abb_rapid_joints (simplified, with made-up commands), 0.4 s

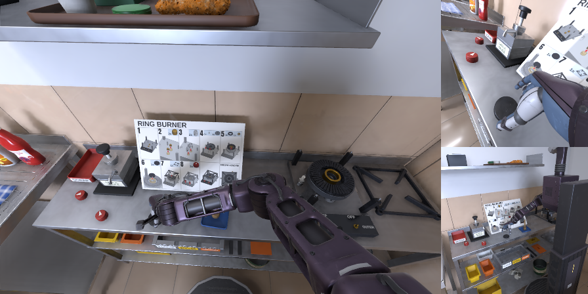R joints 59 -7 -109 83 21 -48 97, 358 260 51, -18 31 -93, 87 50 0, 49, tips 13 -3 105, 13 82 105, 5 36 62, -9 34 55, -18 33 50. Torso joints 806. Base. Camera 130 4 676, 67 4 -74, 5 -100 0
MoveAbsJ [59.0,-6.6,-109.2,82.7,21.1,-47.6,96.9], v10, fine, tool0;
g_MoveTo 49.2;
Set_thumb [13.0,-2.9,104.6];
Set_index [12.6,81.5,105.2];
Set_middle [5.3,36.3,62.0];
Set_ring [-8.6,33.8,55.3];
Set_little [-17.7,32.6,49.6];
Set_torso [806.2];
Set_base [0.0,0.0,0.0];

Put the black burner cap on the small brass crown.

MoveAbsJ [54.1,-6.5,-107.3,78.0,18.8,-44.9,92.8], v50, fine, tool0;
g_MoveTo 48.6;
Set_middle [5.3,36.7,61.8];
Set_ring [-8.6,33.9,55.5];
Set_little [-17.4,32.6,49.6];
Set_base [0.0,0.2,0.0];
